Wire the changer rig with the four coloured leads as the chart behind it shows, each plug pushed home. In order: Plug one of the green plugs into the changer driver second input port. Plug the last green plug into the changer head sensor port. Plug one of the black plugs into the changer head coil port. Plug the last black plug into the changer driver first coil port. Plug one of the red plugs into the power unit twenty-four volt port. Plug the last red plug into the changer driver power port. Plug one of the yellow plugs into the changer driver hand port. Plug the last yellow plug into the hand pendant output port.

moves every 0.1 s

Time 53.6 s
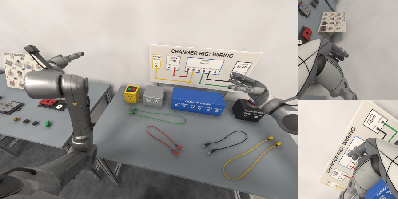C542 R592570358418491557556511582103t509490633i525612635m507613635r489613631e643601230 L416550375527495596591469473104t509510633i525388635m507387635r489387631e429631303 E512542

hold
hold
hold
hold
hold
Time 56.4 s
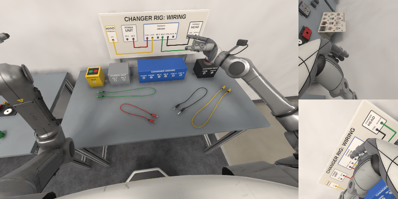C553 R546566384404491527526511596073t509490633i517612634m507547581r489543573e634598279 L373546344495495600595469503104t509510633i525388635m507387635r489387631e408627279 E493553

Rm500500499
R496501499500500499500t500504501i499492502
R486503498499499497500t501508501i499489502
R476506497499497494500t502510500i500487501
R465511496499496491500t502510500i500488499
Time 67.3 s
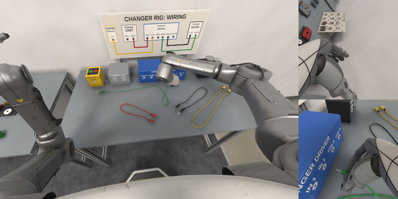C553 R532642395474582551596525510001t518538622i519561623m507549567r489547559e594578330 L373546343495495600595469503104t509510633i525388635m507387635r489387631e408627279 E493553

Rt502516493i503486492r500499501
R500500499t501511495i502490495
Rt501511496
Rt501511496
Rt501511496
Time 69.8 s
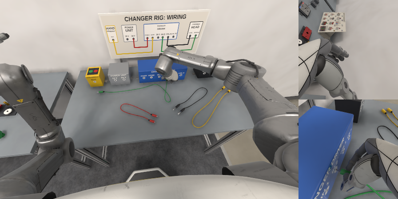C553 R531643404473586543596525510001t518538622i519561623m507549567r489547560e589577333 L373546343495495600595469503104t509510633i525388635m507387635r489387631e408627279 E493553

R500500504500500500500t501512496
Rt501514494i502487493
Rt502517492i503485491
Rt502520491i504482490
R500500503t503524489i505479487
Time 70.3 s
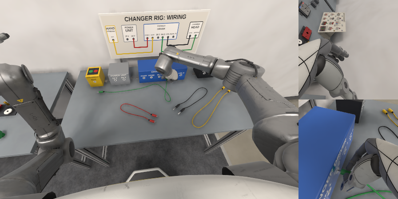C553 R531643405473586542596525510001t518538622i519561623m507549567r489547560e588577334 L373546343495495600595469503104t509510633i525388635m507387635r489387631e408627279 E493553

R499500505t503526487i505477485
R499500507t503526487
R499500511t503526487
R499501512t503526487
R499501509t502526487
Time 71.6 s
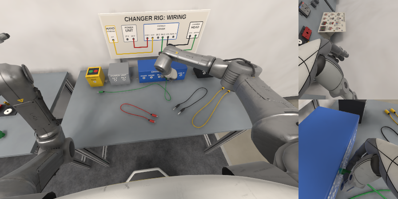C553 R531644408473587542596525510001t518538622i519561623m507549567r489547560e586576334 L373546344495495600595469503104t509510633i525388635m507387635r489387631e408627279 E493553

Rt500499500
Rt500499500i500501500
Rt500498500i500501500
Rt499495500i499505500m500500501
Rt499495500i499508500m500499506r500498505
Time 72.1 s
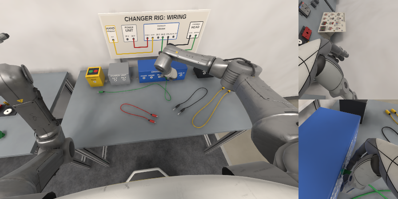C553 R530643409473586543596525510005t517535622i519564623m507549568r489547560e586576334 L373546343495495600595469503104t509510633i525388635m507387635r489387631e408627279 E493553

Rr500497507
Ri500503500m500500506r500497507
R500497498m500500506r500499506
R499489496m500499506
R495481494500498500500
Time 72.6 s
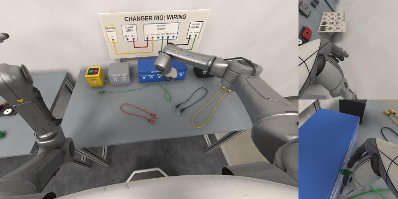C553 R530641408473586543596525510011t517532622i518571623m507548578r489543570e587575334 L373546343495495600595469503104t509510633i525388635m507387635r489387631e408627278 E493553

R488477491500494499500r500500501e499492503
R478477489501490499500
R469478488502485499500
R463482488502482498500m500500501
R461486488502481498500
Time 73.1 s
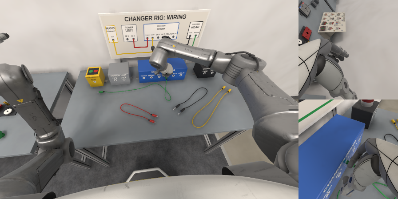C553 R517630403467586538593522531011t517532622i518571623m507547580r489543571e585570336 L373546343495495600595469503104t509510633i525388635m507387635r489387631e408627279 E493553

R459490489503481499500
R458493489503481499500
R458495490503482499500
R458498490503482500500
R458499490503481500500
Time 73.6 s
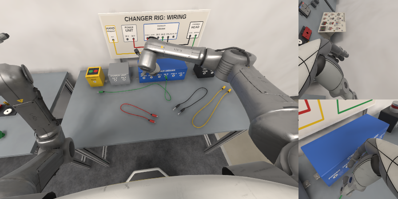C553 R494626397457585530577517561011t517532622i518571623m507547580r489543571e577568339 L373546343495495600595469504104t509510633i525388635m507387635r489387631e409627279 E493553

R458501490503481500500
R458502490503481500500e481505502
R458503491503481501500
R458504491503481501500
R458505491504481501500
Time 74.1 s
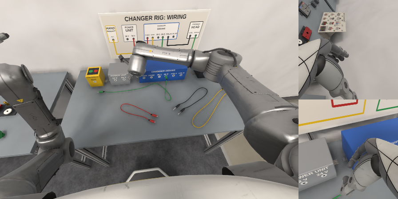C553 R471627392450585517551513585011t517532622i518571623m507547580r489543571e567569340 L373546343495495600595469503104t509510633i525388635m507387635r489387631e408627279 E493553

R458507491504481502500
R458509492503481502500
R459510492503481502500
R459512492503482502500
R460515493503482503500
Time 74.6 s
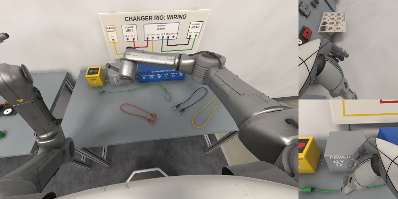C553 R450631388445583505522509597011t517532622i518571623m507547580r489543571e554572340 L373546343495495600595469504104t509510633i525388635m507387635r489387631e409627279 E493553

R461517493503481503500
R466519494503483503500
R472521495502486503500
R481521496501490502500
R490520498
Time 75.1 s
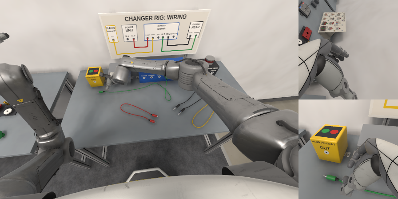C553 R430642384443582490490505599011t517532622i518571623m507547580r489543571e542578337 L374546343495495600595469504104t509510633i525388635m507387635r489387631e409627279 E493553

R496515499
hold
R502502499
R502501499
hold
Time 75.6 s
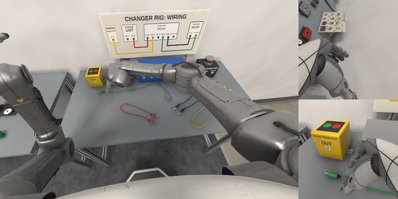C553 R429646384443581490489505599011t517532622i518571623m507547580r489543571e540580336 L374546343495495600595469503104t509510633i525388635m507387635r489387631e409627279 E493553

hold
hold
R502499499
hold
R502500499
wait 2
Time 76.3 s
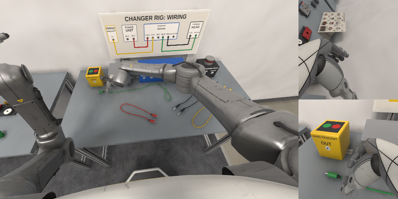C553 R429646384443581490489505599011t517532622i518571623m507547580r489543571e540580336 L374546343495495600595469503104t509510633i525388635m507387635r489387631e409627279 E493553

R493502498501503500500t500498500i500501500
R485505497501506500500
R479510495501508501500
R479515495501509500500
R485517497501507500500
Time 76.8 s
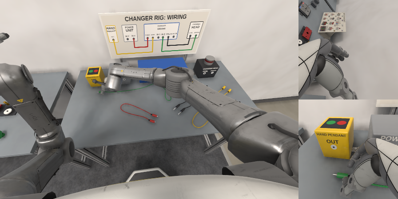C553 R420650384442581497501504600013t516530622i518572623m507547580r489543571e530582332 L374546343495495600595469504104t509510633i525388635m507387635r489387631e409627279 E493553

R491515498
R497512499
R499508498
R500505498
hold
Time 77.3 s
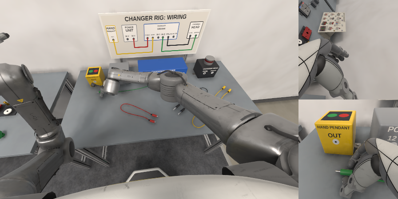C553 R418655384442581499502503600013t516530622i518571623m507547580r489543571e524585329 L374546343495495600595469503104t509510633i525388635m507387635r489387631e409627279 E493553

R501501499i499500501
Rt500501501
Rt501504501i500496501
Rt501505500
Rt501505500i501496501
Rt501505500i500495500
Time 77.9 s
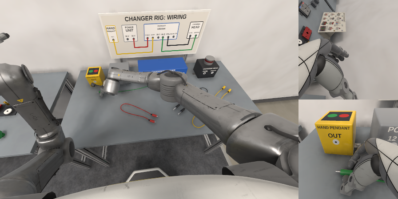C553 R418655384442581499502503600006t517534622i519567624m507547580r489543571e524585329 L374546343495495600595469503104t509510633i525388635m507387635r489387631e409627279 E493553

Rt501505500i500495500
Rt501505500i500495500
Rt501505498i501496498
Rt502515494i503486493m500500497r500501498
Rt503524488i505478486r500500497
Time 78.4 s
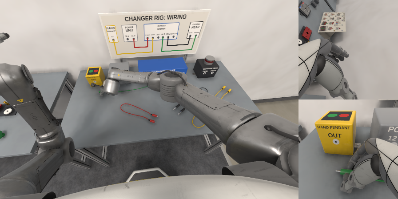C553 R418655384442581499502503600001t518538622i519564623m507547580r489543571e524585329 L374546343495495600595469503104t509510633i525388635m507387635r489387631e409627279 E493553

Rt502520491i503481489m500500496r500500497
Rt501514495i502487494m500500497r500500497
Rt500511496i501490496m500500497r500500497
Rt501511496m500500497r500500497
Rt501513495i502489494m500500497r500501497
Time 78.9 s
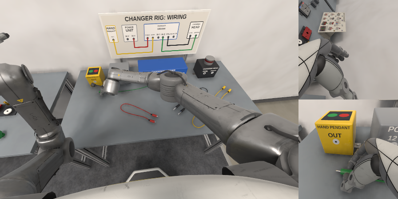C553 R418655384442581499502503600000t518539622i519563623m507547575r489544566e524585329 L374546343495495600595469503104t509510633i525388635m507387635r489387631e409627279 E493553

R501500499t501517493i503485492m500500497r500501497
R502495499t502519492i504482490m500500497r500501497
R503488498500501500500t501514494i502487493m500500497r500501497
R505478498500502500500t501511496i502490496m500500497
R508470498499503500500t501511496m500501498r500501499e515489509
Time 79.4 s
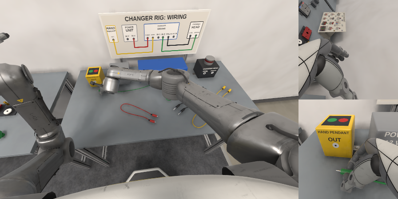C553 R419650383442581500504503600000t518539622i519562623m507547569r489545561e527582331 L374546343495495600595469503104t509510633i525388635m507387635r489387631e409627279 E493553

R518462498499507500500t501513495i502489494r500501499e522485513
R527458498498510500500t501515493i502486492m500501499
R536458499498511500500t501518492i503483490
R541463499498511500500t502521491i504481489
R546468500498511500500t502523490i503479488
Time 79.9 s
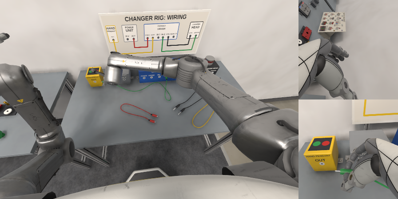C553 R432632384442581507519505598000t518539622i523562622m507548568r489546560e543573339 L374546343495495600595469503104t509510633i525388635m507387635r489387631e409627279 E493553

R549473500498511500500t503525487i501478486
R551477500498511500500t503525487
R552480501498511500500t503526487i504476486e540490503
R553483501498511500500t503526487e539491501
R554485501498511500500t503526487e540491499
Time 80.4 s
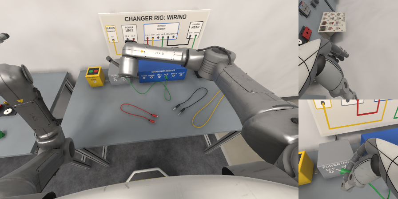C553 R458618384443581517539508592000t518539622i519562623m507548568r489546560e564567341 L374546343495495600595469503104t509510633i525388635m507387635r489387631e409627279 E493553

R555487502498511500500t503527487
R555489502498511500500t503527487
R555491502498511500500t503527486i505477485
R556493502498512501500t503527486
R556494502498512501500t503527486
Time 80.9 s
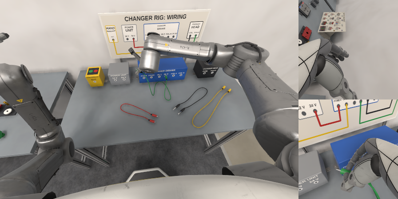C553 R489611386447580527558511580000t518540622i519562623m507548568r489546560e586563338 L373546343495495600595469503104t509510633i525388635m507387635r489387631e408627279 E493553

R556495502498511500500t503527486
R556497503498511500500t503527486
R556498503498512501500t503527486
R556499503498512501500t503527486
R555500503499511501500t503527486
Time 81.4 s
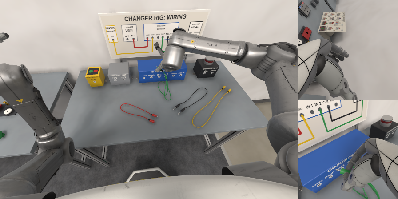C553 R519609388452580535573515566000t518540622i519562623m507548568r489546560e606559329 L373546343495495600595469503104t509510633i525388635m507387635r489387631e408627279 E493553

R554501504499511501500t503525488i505479487
R554503504499511501500t503522490i504481489
R555504504499512500500t502517493i503486493m500501499r500501499
R554505504499512500500t501512495i502490495
R554506504499511501500t501512495
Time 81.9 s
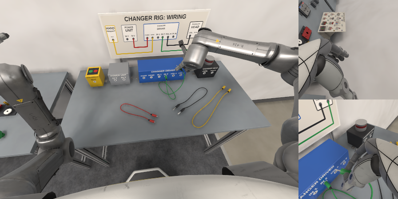C553 R548611391459580543585517549000t518539622i520562623m507549567r489547559e622555317 L373546343495495600595469503104t509510633i525388635m507387635r489387631e408627279 E493553

R554507505499511501500t502513495r500500501
R554508505499512501500
R553510505499512501500
R553511506500511501500
R552513507500511501500
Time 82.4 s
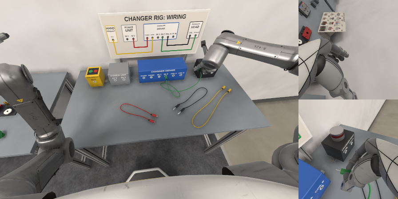C553 R577615395466580549593520530000t518539622i519562623m507549567r489547560e633553306 L373546343495495600595469503104t509510633i525388635m507387635r489387631e408627279 E493553

R551515507500512501500
R550517507500512501500
R549520508500511501500t502515493i503487493m500499501
R547523510500511501500t502518492i503484491
R543528512500512501500t502520491i503482490
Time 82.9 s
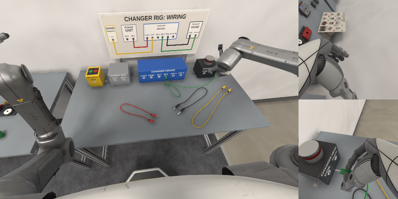C553 R604625400475580555597523511000t518540622i521562623m507548567r489547560e637555300 L373546344495495600595469503104t509510633i525388635m507387635r489387631e408627279 E493553

R538533513500511501500t503523489i502479488
R528533513500507501500t503525487i503477486
R518532511t503526486i505476485
R509526509501501499500t504526486
R503519506t503526486
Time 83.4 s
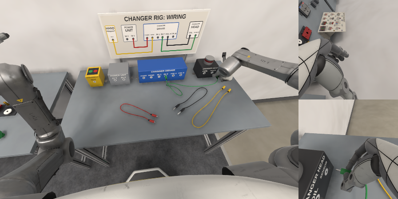C553 R618642407480580557597525500000t518540622i520562623m507548568r489547560e633564303 L373546343495495600595469503104t509510633i525388635m507387635r489387631e408627279 E493553

R499510503t504526486
Rt503524488i504478487
R498501499t502519492i503483491m500501499r500500499
Rt502514494i502488494
Rt502512495i502490495
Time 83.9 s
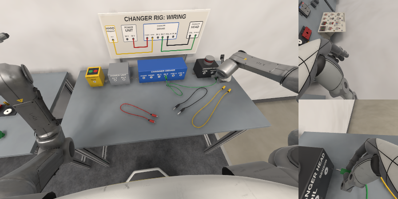C553 R619644408480579557597524500000t518539622i519562623m507549567r489547559e632566304 L373546343495495600595469503104t509510633i525388635m507387635r489387631e408627279 E493553

Rt502512495
R498499499t502512495r500500501
R497499499
hold
hold
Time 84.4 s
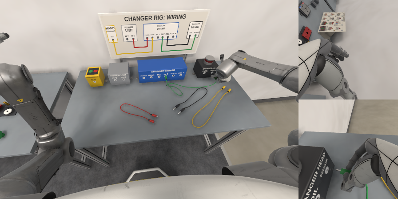C553 R618644408480579558597524500000t518539622i519562623m507549567r489547560e632566304 L373546343495495600595469503104t509510633i525388635m507387635r489387631e408627279 E493553

hold
R498497504497496501500
R497495509495492501500
R498495509495492500500t502514494i502488494m500499501
R498497506497495500500t502512495i502489495
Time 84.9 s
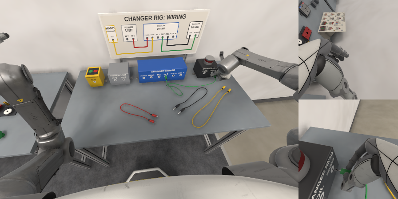C553 R617643411475583550597525507000t518540622i520562623m507549567r489547560e631566306 L373546343495495600595469503104t509510633i525388635m507387635r489387631e408627279 E493553

R499499503499498500500t502512495
Rt502512495i501489495
hold
hold
hold
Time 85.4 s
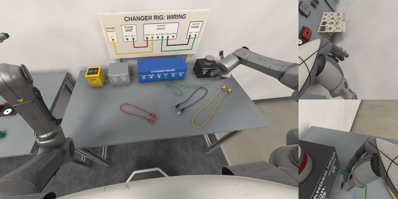C553 R617643412474583550596525508000t518539622i519562623m507548568r489547560e630566307 L373546343495495600595469503104t509510633i525388635m507387635r489387631e408627279 E493553

R500500499500498499500
R500500501
R499500505
R497500509
R497500507
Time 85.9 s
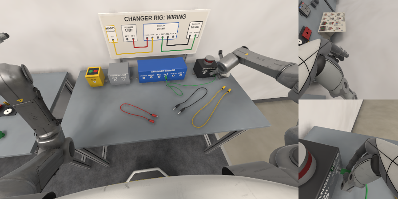C553 R617643414474583549596525509000t518539622i519562623m507548568r489547560e629566308 L373546343495495600595469503104t509510633i525388635m507387635r489387631e408627279 E493553

hold
Rt502515494i503487493
Rt502518492i503484491
Rt503522490i504481489
R498499504t503524488i504478487
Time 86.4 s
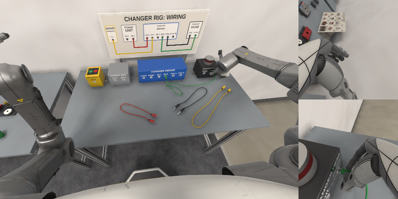C553 R617643415474583549596525509000t518540622i519562623m507548568r489547560e628566309 L373546344495495600595469503104t509510633i525388635m507387635r489387631e408627279 E493553

R498500507t503527486i505476485
R498500509t503527486
R497500511501499500500t504527486
R497499510t504527487
Rt503527487
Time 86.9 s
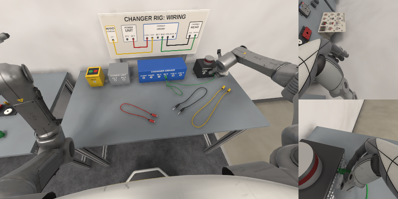C553 R616644418474583549596525510000t518539622i519562623m507548568r489547560e626568312 L373546344495495600595469503104t509510633i525388635m507387635r489387631e408627280 E493553

Rt503527487
Rt503527487
Rt503527487
R498499503t503527487
R498499502t502523489i504479487
R498499501t501510496i502491495
Rt500499500i500499500
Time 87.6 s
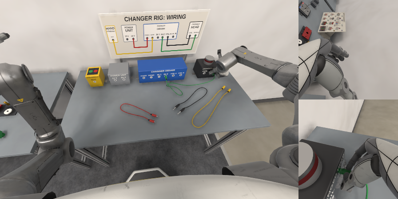C553 R617644417474583549596524510000t518539622i520562623m507548568r489547560e626567311 L373546344495495600595469503104t509510633i525388635m507387635r489387631e408627279 E493553

Ri500501500
Rt500499500
Rt500499500i500501500
Rt499497500i499502500
Rt499494500i499506500m500499503r500499502
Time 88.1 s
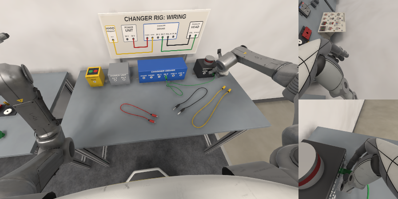C553 R616643418474583549596525510004t517536622i519565623m507548568r489547560e626567311 L373546343495495600595469503104t509510633i525388635m507387635r489387631e408627279 E493553

Ri498507500m500499506r500498505
Ri499505500m500500506r500499506
R500499499i500501500m500500507r500499506
R499494496m499500506r500499505
R498487493m499500505r500498504
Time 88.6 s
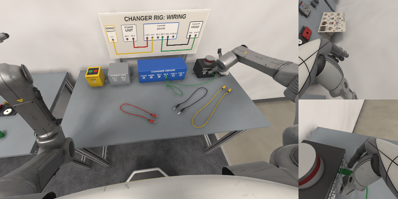C553 R616642417474583549596525510010t517532622i518570623m507547578r489545569e627567310 L373546343495495600595469503104t509510633i525388635m507387635r489387631e408627279 E493553

R496483489502498500500r500499503
R493483486505496500500r500499502
R491486484508492501500m500500501
R489489484511488501500
R488492483512486502500
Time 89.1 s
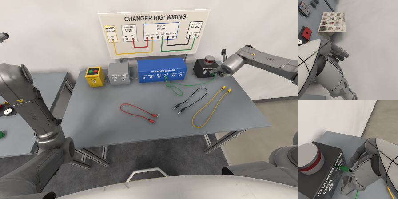C553 R612635411468577555594523523010t517532622i518570623m506547580r489543571e635561301 L373546343495495600595469503104t509510633i525388635m507387635r489387631e408627279 E493553

R487493482512485503500
R487495481511484503500
R486496481510484504500
R485496481510484504500
R485497481509483504500
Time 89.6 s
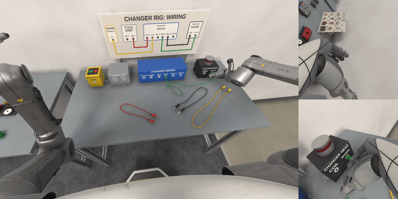C553 R603631401446562556581520556010t517532622i518570623m506547580r489543571e643558289 L373546344495495600595469503104t509510633i525388635m507387635r489387631e408627279 E493553

R484499481507482504500
R485499481507482504500
R484500481506482503500
R484501482505481503500
R483501483504481503500
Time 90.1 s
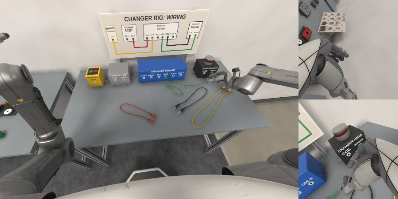C553 R595630392428554543559517579010t517532622i518570623m506547580r489543571e645553285 L373546344495495600595469503104t509510633i525388635m507387635r489387631e408627279 E493553

R484501482503481502500
R484502482502481500500
R485502482502481499500
R484502482501481499500
R483503483501481498500e489484518
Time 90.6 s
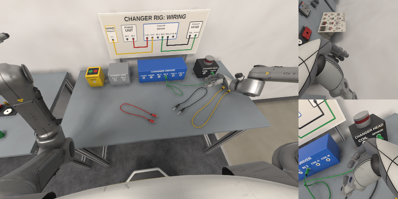C553 R585631381416552515526514596010t517532622i518570623m506547580r489543571e642543291 L373546344495495600595469504104t509510633i525388635m507387635r489387631e408627279 E493553

R483503484501481496500e487484521
R483503485501480495500e485484523
R483504485501481495500e484485523
R484504485501481494500e482484524
R484504485502482493500e482486523
